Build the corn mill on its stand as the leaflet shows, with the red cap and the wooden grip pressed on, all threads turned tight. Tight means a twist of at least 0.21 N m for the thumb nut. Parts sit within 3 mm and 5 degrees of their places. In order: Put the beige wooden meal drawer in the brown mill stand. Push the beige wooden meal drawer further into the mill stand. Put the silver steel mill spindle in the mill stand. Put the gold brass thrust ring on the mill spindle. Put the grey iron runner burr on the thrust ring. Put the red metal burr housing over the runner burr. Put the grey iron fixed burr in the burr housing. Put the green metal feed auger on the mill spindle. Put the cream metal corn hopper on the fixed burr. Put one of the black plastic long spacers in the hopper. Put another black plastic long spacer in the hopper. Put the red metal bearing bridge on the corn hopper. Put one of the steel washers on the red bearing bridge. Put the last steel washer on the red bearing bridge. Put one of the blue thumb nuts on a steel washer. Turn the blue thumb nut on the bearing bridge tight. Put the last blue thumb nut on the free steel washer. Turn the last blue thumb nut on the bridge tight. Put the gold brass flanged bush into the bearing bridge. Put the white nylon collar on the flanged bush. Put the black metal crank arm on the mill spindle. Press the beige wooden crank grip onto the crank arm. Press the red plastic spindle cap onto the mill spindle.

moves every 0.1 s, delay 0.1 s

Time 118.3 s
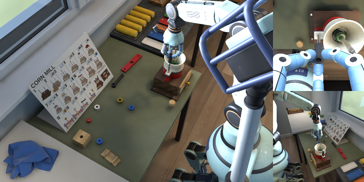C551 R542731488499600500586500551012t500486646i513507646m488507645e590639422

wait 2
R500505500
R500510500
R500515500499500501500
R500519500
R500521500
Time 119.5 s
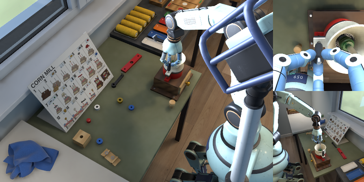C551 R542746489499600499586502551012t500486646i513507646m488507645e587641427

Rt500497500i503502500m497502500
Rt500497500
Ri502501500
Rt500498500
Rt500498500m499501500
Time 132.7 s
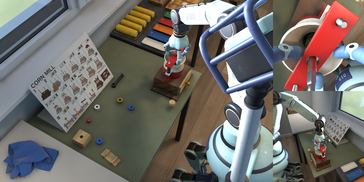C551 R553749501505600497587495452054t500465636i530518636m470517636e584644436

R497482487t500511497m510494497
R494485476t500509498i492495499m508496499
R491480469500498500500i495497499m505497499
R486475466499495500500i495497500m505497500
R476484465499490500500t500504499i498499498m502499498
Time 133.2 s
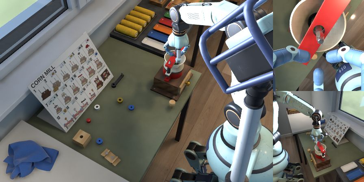C551 R549738490505600498588495454028t500477633i519511633m481511633e588641427

R465500466499484500500t500509496i492495494m508495494
R458514466499481501500t500502499i499499499m501499499
R457523464499481502500t500504498i491495496m509495496
R460525461499482502500t500497502i503502503m497502503
R462524457499482501500t500504499i495497498m505497498
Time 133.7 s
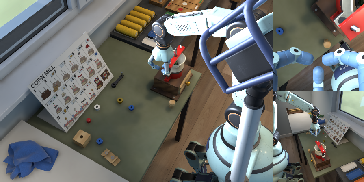C551 R530742471505600499598495483014t500483630i512507630m488507630e587640423

R461522454499481501500t500499502i504503503m496502503
R461521453499480502500i503502502
R463520454499480502500
R463519454499480502500
R463519454499480502500
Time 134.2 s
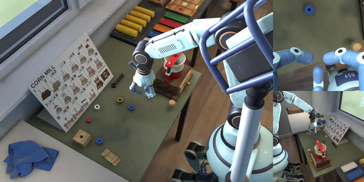C551 R512753448504600500599496516018t500482632i515509632m486508632e577643423

R462519453499480502500
R462519453499481501500
R462520452499481501500
R462520453499482502500
R462519453499483502500
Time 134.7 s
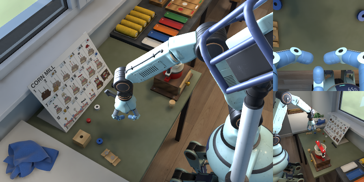C551 R490763420503600501584497554019t500482632i515509632m485509632e561650419

R463520453499484501500
R464522455499486501500
R468528461500488501500
R477531471500491501500
R486529483499494501500
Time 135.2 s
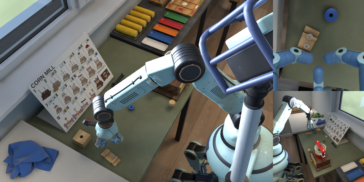C551 R473774398502600501569498573019t500482632i515509632m485509632e543664409

R494523493499496501500
R498513498
R499505500
hold
hold
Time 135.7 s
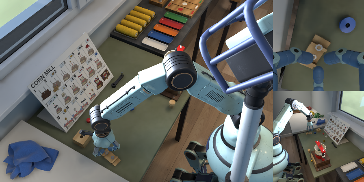C551 R469784393501600501564499577019t500482632i515509632m485509632e537671406

R500508501500500501500
R501517501
R500521501
R500520501
R500516500
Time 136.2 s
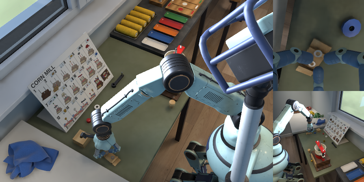C551 R469791394501600501564499577019t500482632i515509632m485509632e535673406

R501511500
R500506500
hold
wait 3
Rt500505500i496498500m504498500
R500501500
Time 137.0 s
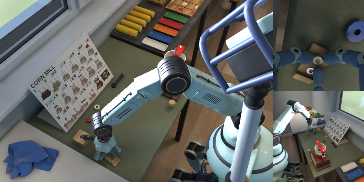C551 R469795394500600501564499577019t500482632i515509632m485509632e533676406

Rt500505500i496497500
Rt500504500i496497500m504498500
Rt500504500i496497500m504498500
Rt500499500i499499499m501499499
Rt500501498i496498497m503498497
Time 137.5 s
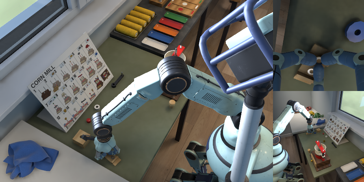C551 R469795394500600501564499577010t500488633i511507633m489507633e533676406

Rt500502498i495497496m504497496
Ri496498497
Rm504498497
hold
R500501500
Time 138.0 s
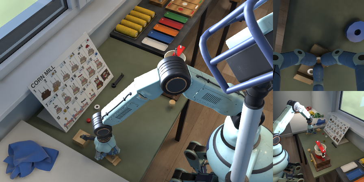C551 R469795394500600501564499577009t500487632i511506632m489506632e533676406

hold
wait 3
R501488501
R503475504
R513468516
R523467530
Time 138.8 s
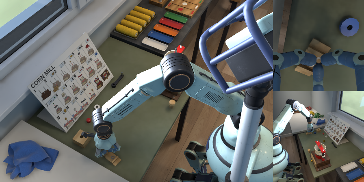C551 R469790395500600501564499577009t500487632i511506632m489506632e535673407

R530470539
R534475542
R534478543
R534478544
R534478543
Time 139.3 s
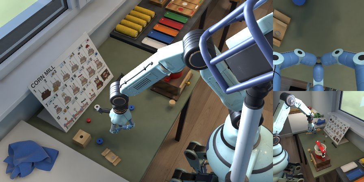C551 R487774417500600500564500577009t500488632i511506632m489506632e552656417

R534478543
R534478544
R534478544
R535477545
R534478544
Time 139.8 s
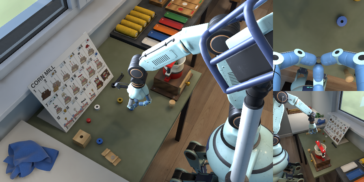C551 R506761441500600500564500577009t500488632i511506632m489506632e570646423

R533478543
R534478543500501500500
R535478545
R534478544501500499500
R533477544
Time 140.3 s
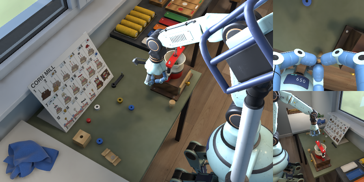C551 R524749465499600499564502577009t500488632i511506632m489506632e584641423

R533478544
R531481540
R526486534
R519495526
R512504516
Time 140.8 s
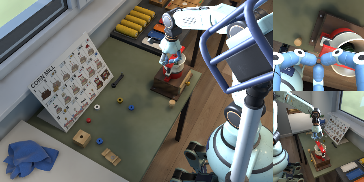C551 R540739486499600499564501577009t500488632i511506632m489506632e588640424

R505505508
hold
hold
hold
R500501500
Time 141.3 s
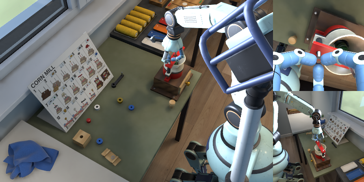C551 R542741489500600500564501577009t500488632i511506632m489506632e588640426

R500503500
R500505500
R500505500501500500500
R500505500
R500505500
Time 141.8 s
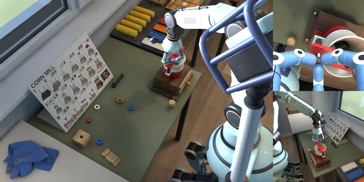C551 R542743489500600500564500577009t500488632i511506632m489506632e587641426

R500505500
R500505500
R500505500
R500505500
R500504500
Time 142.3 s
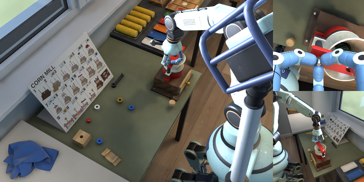C551 R542745489500600501564500577009t500488632i511506632m489506632e587641427

hold
R500501500
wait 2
Rt500501499i498499499m502499499
Rt500499500i499500500m501500500
Rt500498500i502501500m498501500
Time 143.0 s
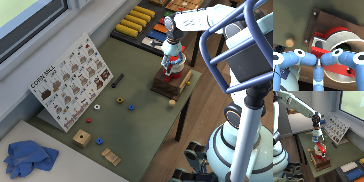C551 R542747489500600501564500577009t500487632i511506633m489506632e586641427

Rt500496500i503502500m497502500
Rt500497500
hold
hold
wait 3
R500491500
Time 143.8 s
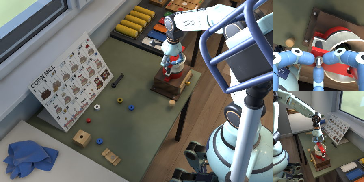C551 R542747489500600501564500577016t500484632i514508633m486508632e586641427

R500482500
R500477500
R500477500499500500500
R500491500
R500504501
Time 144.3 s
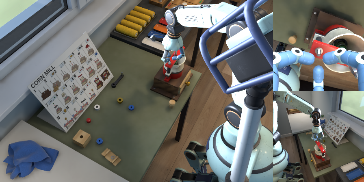C551 R542738489500600500564500577016t500484632i514508633m486508632e589640424

R500507500
hold
hold
hold
Rt500497503i503501502m497502502
Rt500483512i515508511m485508511
